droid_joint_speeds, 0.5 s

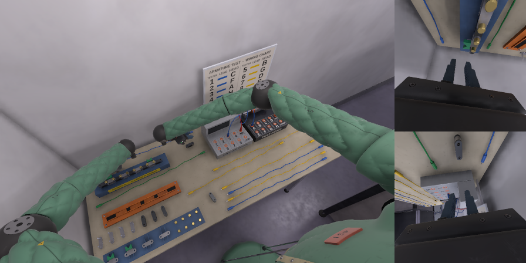R joints 74 11 -107 70 61 -106 -25, 832 -66 946, 1 -71 -71, 100 1 0, 22. L joints 81 34 -119 77 50 -81 -48, 902 400 946, 23 67 -71, -95 32 0, 22. Torso joints 928. Base. Camera 280 215 1867, 49 -30 -82, -56 -82 -4

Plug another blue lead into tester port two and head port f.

[-0.05, -0.12, -0.01, -0.40, -0.06, 0.15, -0.22, 0.80, -0.11, -0.12, 0.05, -0.42, 0.02, 0.19, -0.21, 0.80, 0.000, 0.000, 0.000, 0.000]
